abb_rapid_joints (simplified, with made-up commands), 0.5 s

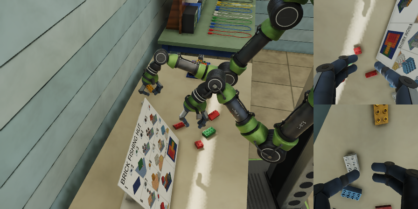R joints 11 23 87 23 -77 145, 650 -287 803, -1 0 -100, -90 -44 1, 22, tips 0 -20 129, 12 19 131, -12 19 131. L joints -29 8 130 -19 -102 -160, 456 50 919, -1 0 -100, 100 1 -1, 35, tips 0 27 145, 12 -25 147, -12 -25 147. Torso joints 540. Base. Camera 575 803 1724, 3 -74 -67, -100 -1 -4
T_ROB_R: MoveAbsJ [10.7,22.7,86.8,22.9,-76.9,144.7], v10, fine, tool0;
T_ROB_R: g_MoveTo 21.5;
T_ROB_R: Set_thumb [0.0,-19.8,129.2];
T_ROB_R: Set_index [11.5,18.6,130.5];
T_ROB_R: Set_middle [-11.5,19.0,130.6];
T_ROB_L: MoveAbsJ [-29.5,8.2,129.5,-19.2,-101.6,-160.0], v10, fine, tool0;
T_ROB_L: g_MoveTo 34.6;
T_ROB_L: Set_thumb [0.0,26.7,145.4];
T_ROB_L: Set_index [11.5,-24.9,146.9];
T_ROB_L: Set_middle [-11.5,-25.1,146.8];
Set_torso [539.8];
Set_base [0.0,0.0,0.0];

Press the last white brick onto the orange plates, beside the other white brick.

T_ROB_R: MoveAbsJ [7.9,25.6,79.2,24.1,-72.2,142.5], v80, fine, tool0;
T_ROB_R: g_MoveTo 21.7;
T_ROB_R: Set_thumb [0.0,-20.6,128.9];
T_ROB_R: Set_index [11.5,18.5,130.2];
T_ROB_R: Set_middle [-11.5,19.0,130.2];
T_ROB_L: Set_thumb [0.0,27.3,145.3];
T_ROB_L: Set_index [11.5,-25.7,146.9];
T_ROB_L: Set_middle [-11.5,-25.2,146.8];
